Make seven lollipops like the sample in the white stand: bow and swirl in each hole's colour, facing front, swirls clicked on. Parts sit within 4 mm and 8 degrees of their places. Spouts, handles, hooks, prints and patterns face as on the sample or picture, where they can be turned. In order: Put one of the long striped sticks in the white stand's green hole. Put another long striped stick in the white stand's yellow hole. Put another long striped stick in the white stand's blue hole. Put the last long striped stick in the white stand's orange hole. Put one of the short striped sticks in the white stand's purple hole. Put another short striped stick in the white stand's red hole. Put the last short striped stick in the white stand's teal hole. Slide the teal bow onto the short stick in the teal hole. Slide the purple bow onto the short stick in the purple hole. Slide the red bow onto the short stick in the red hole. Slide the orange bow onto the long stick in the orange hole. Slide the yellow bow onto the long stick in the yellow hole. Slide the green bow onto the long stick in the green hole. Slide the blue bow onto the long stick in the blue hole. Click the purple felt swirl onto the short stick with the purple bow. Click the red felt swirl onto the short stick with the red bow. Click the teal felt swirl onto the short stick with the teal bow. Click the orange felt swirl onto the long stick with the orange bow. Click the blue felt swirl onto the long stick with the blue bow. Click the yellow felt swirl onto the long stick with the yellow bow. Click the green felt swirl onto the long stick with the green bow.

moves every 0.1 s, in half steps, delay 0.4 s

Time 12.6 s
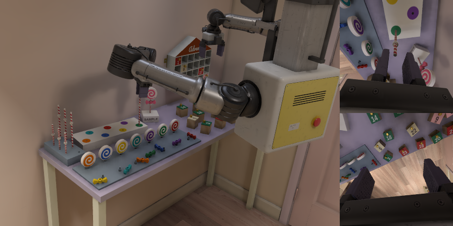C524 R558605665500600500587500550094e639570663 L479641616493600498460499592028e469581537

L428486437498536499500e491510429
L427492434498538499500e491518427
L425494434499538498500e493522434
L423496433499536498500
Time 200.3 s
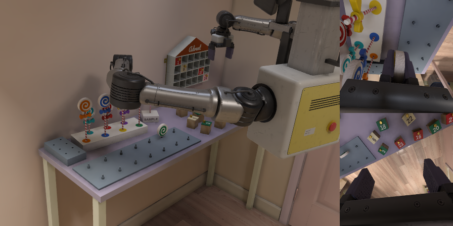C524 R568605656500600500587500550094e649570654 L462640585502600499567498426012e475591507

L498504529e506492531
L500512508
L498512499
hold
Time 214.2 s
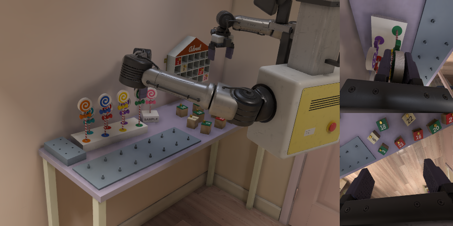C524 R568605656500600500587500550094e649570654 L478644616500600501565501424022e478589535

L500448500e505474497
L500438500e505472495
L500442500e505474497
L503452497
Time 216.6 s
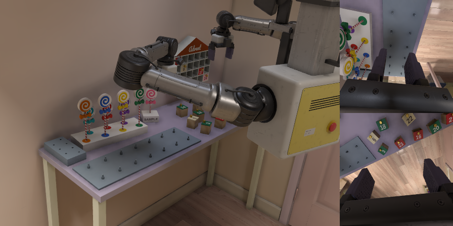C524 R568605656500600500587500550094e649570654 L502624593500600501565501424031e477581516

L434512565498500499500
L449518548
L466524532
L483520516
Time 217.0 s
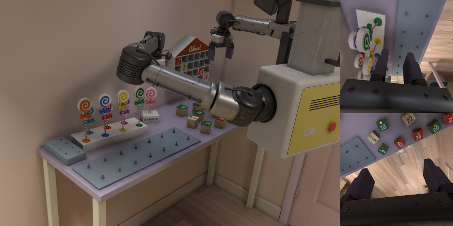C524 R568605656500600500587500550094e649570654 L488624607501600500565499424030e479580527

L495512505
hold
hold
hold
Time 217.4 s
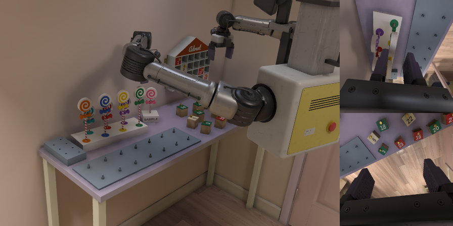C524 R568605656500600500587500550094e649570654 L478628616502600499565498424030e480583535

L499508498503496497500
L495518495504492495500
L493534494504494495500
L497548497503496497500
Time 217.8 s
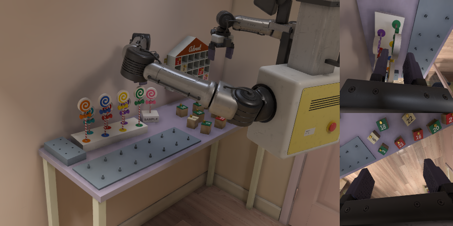C524 R568605656500600500587500550094e649570654 L478628616502600499565498424030e480583535

L498554499e496518499
L500554500e498514501
L500540500
L500526500
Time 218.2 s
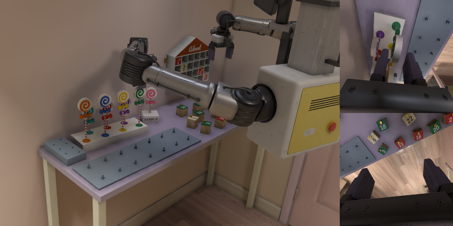C524 R568605656500600500587500550094e649570654 L476635615505600502568498427030e478587533

L500512500
L500504500
hold
L500500500500500500479
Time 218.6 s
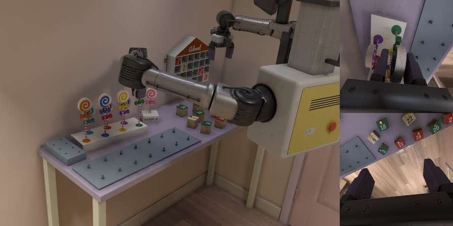C524 R568605656500600500587500550094e649570654 L477644615505600502568498427030e478589533

hold
hold
hold
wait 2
L500500500500500500497
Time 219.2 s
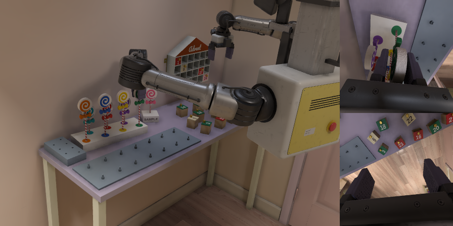C524 R568605656500600500587500550094e649570654 L477645615505600502568498427026e478590533

L506496502498504506500
L513494506497508512497
L511494505498506508497
L503496503499502504497
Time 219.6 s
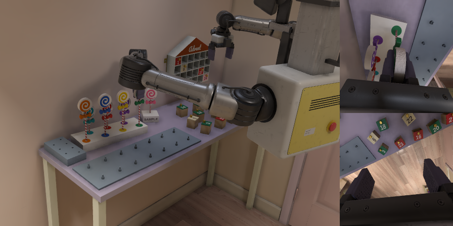C524 R568605656500600500587500550094e649570654 L477645615505600502568498427012e478590533

L500496500500500500497
L500498500500500500497
L498500499500500500497
L500500500500500500497
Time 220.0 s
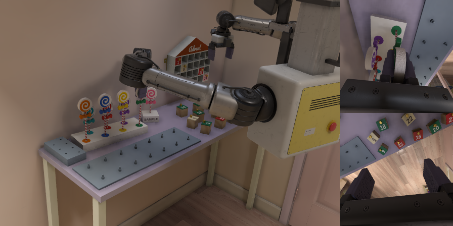C524 R568605656500600500587500550094e649570654 L478644616500600500566500425012e479588535

L498500499
L494502498502500501500
L492506498
L492506498
hold
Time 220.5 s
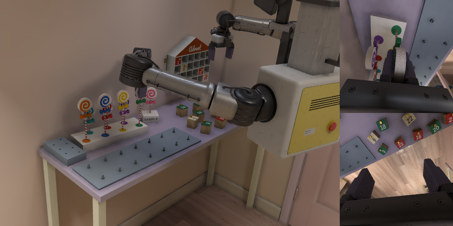C524 R568605656500600500587500550094e649570654 L478644616500600500566500424012e479588535

hold
hold
L498502499
L498502499501500504504
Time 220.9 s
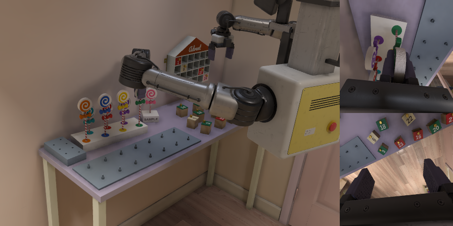C524 R568605656500600500587500550094e649570654 L478645616501600501566500424012e478589534

hold
hold
hold
hold
hold
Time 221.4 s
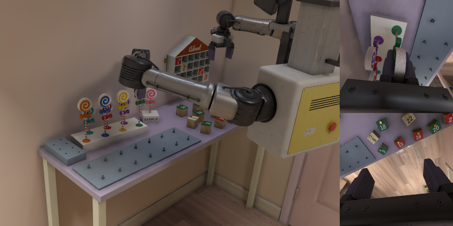C524 R568605656500600500587500550094e649570654 L478645616501600501566500424012e478589534

L500498500500500500520
L500496500
L500492500
L500480500
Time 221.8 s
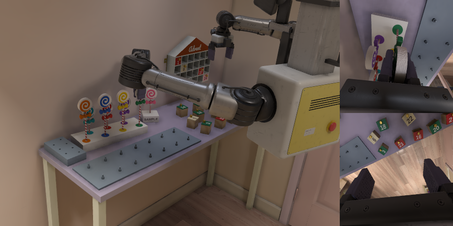C524 R568605656500600500587500550094e649570654 L477645616500600501566501425016e478589534

L500466500
L500448500
L500438500e506470500
L499440502
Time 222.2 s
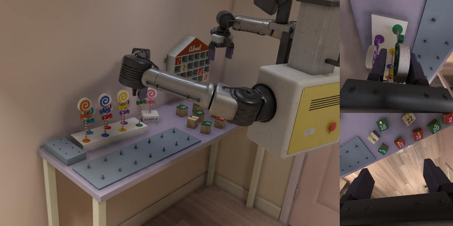C524 R568605656500600500587500550094e649570654 L477643616500600501566501425036e478588534

L503452497
L519462483
L539468465
L554480448
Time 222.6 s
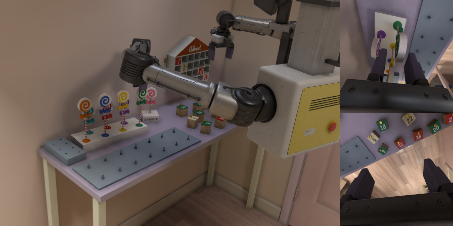C524 R568605656500600500587500550094e649570654 L477631616500600501566501425036e479583533

L563490438e492490448
L568496434
L570500436
L562506442
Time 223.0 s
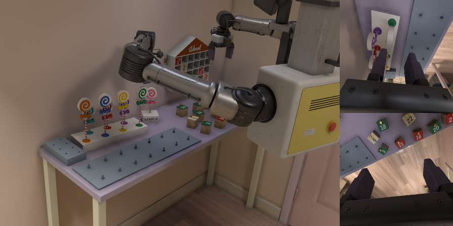C524 R568605656500600500587500550094e649570654 L485624609500600501566501425036e478581527

L551510452
L533514470
L519516484
L508512494
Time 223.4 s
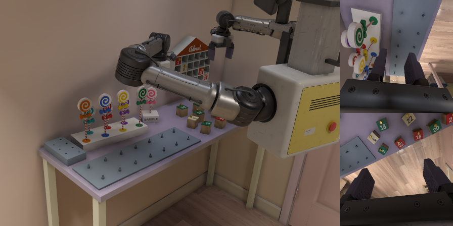C524 R568605656500600500587500550094e649570654 L499624596500600502566501425036e477581516

hold
hold
hold
L495492505500500500494
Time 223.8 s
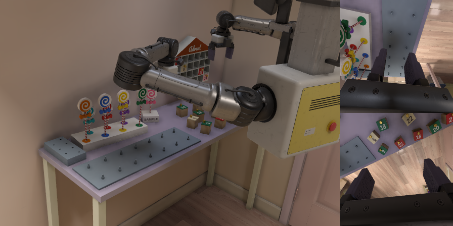C524 R568605656500600500587500550094e649570654 L504626591500600501566501425036e477582514

L488484513499500502500e506484510
L471484531
L455488550499500502500
L443496563497500503500
L435500571
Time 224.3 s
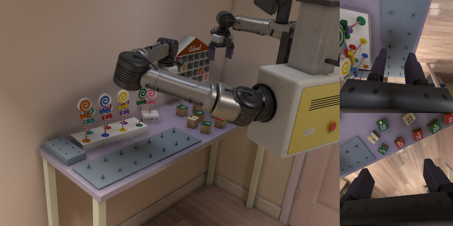C524 R568605656500600500587500550094e649570654 L503625592500600501566501425036e477581515

L435508571499498504500e513496560
L438512566e513498558
L453518549501498504500
L470522533
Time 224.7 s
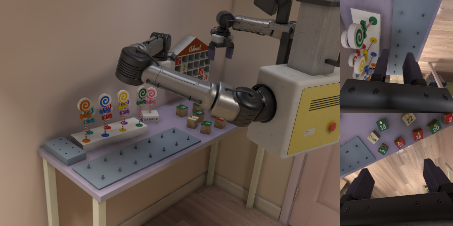C524 R568605656500600500587500550094e649570654 L493623603498600499566501425030e478580525

L486520515499500502500
L497512503
L500504500
hold
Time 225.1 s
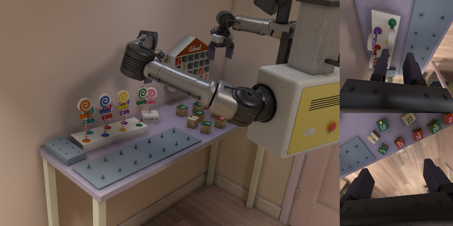C524 R568605656500600500587500550094e649570654 L481626615496600499567502425030e480581535

hold
L500508500
L500520500
L500536500502502501500
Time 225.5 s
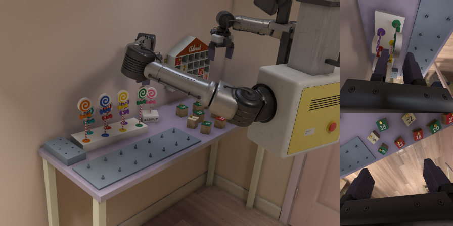C524 R568605656500600500587500550094e649570654 L480628616496600499567502425030e480581535

L500548500
L498556499500500500500
L500552500e498516501
L500540500e499510504
L500524500
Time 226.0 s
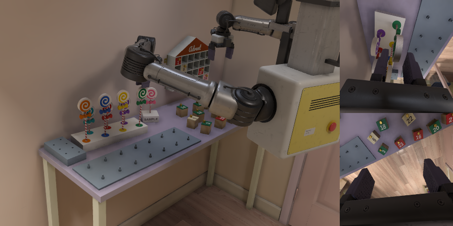C524 R568605656500600500587500550094e649570654 L480634616496600499566502425030e479585535

L500512500
hold
hold
L498500499500500500479
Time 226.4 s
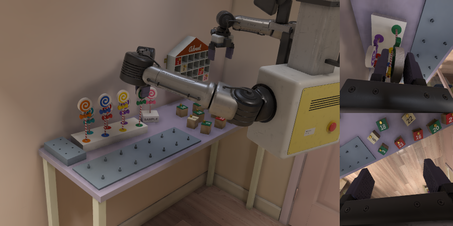C524 R568605656500600500587500550094e649570654 L480644616496600499566502425030e479588536

hold
L500500500
hold
hold
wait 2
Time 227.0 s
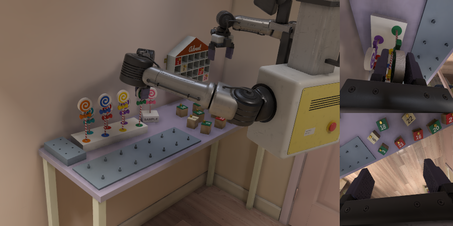C524 R568605656500600500587500550094e649570654 L480645616496600499566502425029e479588536

L494496498501502496500
L488494497502502492497
L490494499502500492497
L498496501501500498497
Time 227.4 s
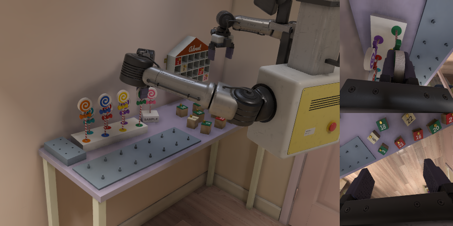C524 R568605656500600500587500550094e649570654 L480645616496600499566502425012e479588536

L502498501500500500497
L500500500500500500497
L500500500500500500497
L500500500500500500497
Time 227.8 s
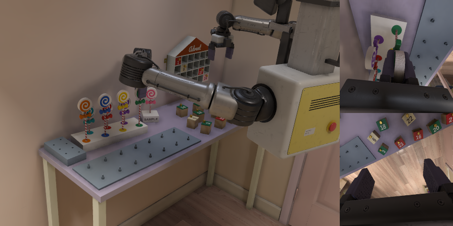C524 R568605656500600500587500550094e649570654 L478644616500600500566500425012e479589535

L500500500500500500497
L500500500500500500497
L500500500500500500497
L500500500500500500497
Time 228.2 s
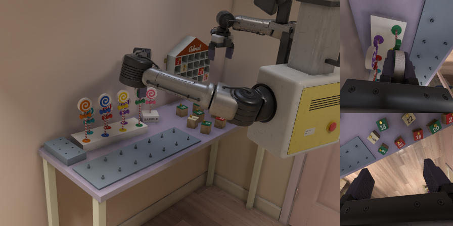C524 R568605656500600500587500550094e649570654 L478644616500600500566500424012e479589535

L500500500500500500497
hold
L498500499502500501500
L498502501
hold
L499502502
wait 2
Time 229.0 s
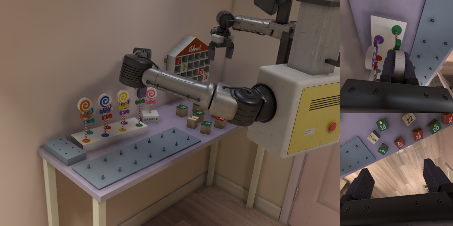C524 R568605656500600500587500550094e649570654 L478644616500600501566500424012e478589534

hold
L499500502502500501504
hold
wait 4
L501500498500500500520
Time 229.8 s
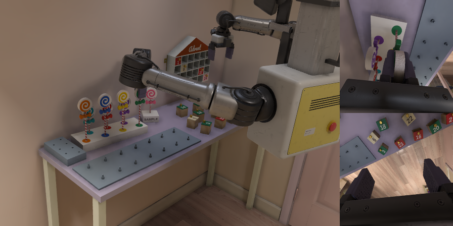C524 R568605656500600500587500550094e649570654 L478644616500600500566500424012e478589535

L501498498
L500492500
L500480500
L500466500
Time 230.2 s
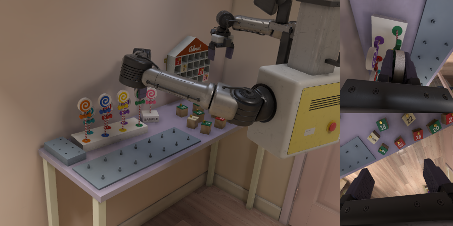C524 R568605656500600500587500550094e649570654 L478644616500600501566501424021e478589534

L500448500
L500438500e506470500
L499440502
L503452497
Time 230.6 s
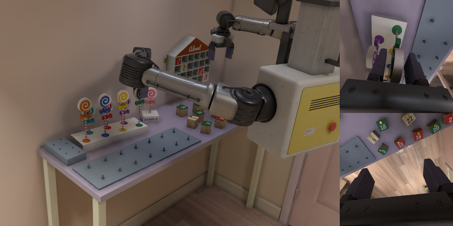C524 R568605656500600500587500550094e649570654 L478641616500600501566501424036e479587534

L518462480
L537468465
L552480448
L563490438e492490446
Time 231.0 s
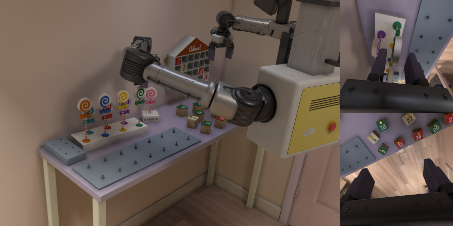C524 R568605656500600500587500550094e649570654 L478629616500600501566501424036e480582534

L566498433e492494446
L566502435e493500450
L560506442e494504461
L549512451e496506470
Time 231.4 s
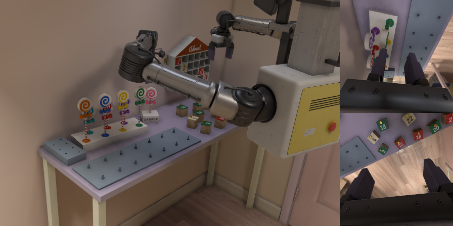C524 R568605656500600500587500550094e649570654 L487623607500600501566501424036e478580524

L531516469
L517516484
L508510494
hold
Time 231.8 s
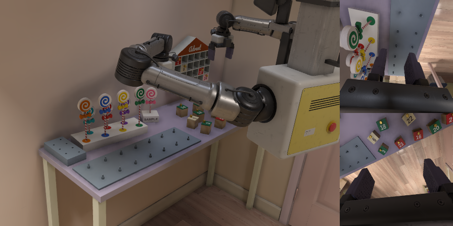C524 R568605656500600500587500550094e649570654 L501624594500600501565501424036e477580515

hold
hold
hold
hold
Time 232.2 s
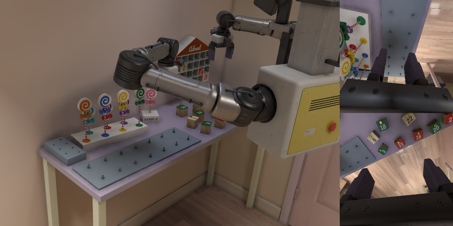C524 R568605656500600500587500550094e649570654 L504626591500600501566501424036e477581514

hold
hold
hold
hold
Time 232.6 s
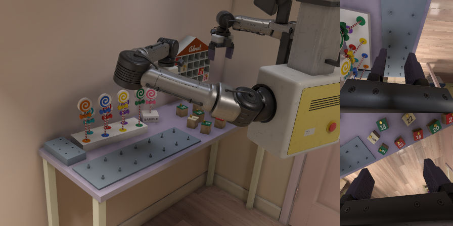C524 R568605656500600500587500550094e649570654 L504626591500600501566501424036e477581514

hold
hold
hold
hold
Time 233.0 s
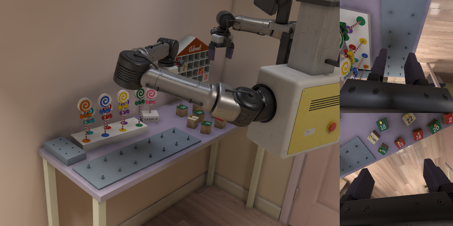C524 R568605656500600500587500550094e649570654 L504626591500600501566501424036e477581514

done
